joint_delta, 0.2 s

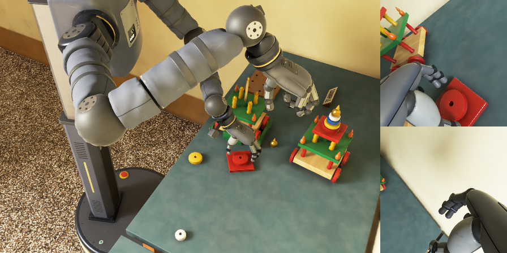R joints 111 66 -84 99 -98 82 -147, 559 -351 536, 0 0 -100, 100 0 0, 48, tips 15 16 124, 23 78 125, 6 79 125, -10 40 66, -21 39 59. L joints 40 6 -82 79 4 -68 73, 497 -76 48, 2 0 -100, -99 15 -2, 71, tips 15 -4 125, 24 -90 125, 7 -89 125, -10 -40 66, -21 -39 60. Torso joints 849. Base. Camera 447 -990 1101, -10 69 -71, 99 15 0

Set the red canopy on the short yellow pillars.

R500500500500500500500501t500500500i500500500m500499500r500501500l501500500 L490495497476489520505499t500500500i500500500m500500500r500500500l500500500 B500500500
